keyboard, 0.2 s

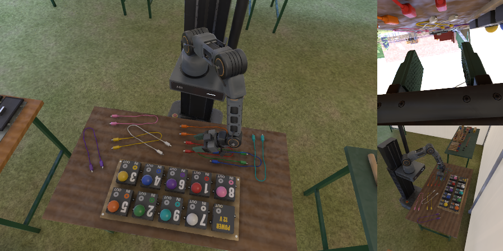R 73 973 512, -86 50 9, -10 0 -99, 56. Base. Camera 1058, 3 84 53, 100 -3 0

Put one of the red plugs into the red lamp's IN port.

> a13 f12 s4 q1 x29
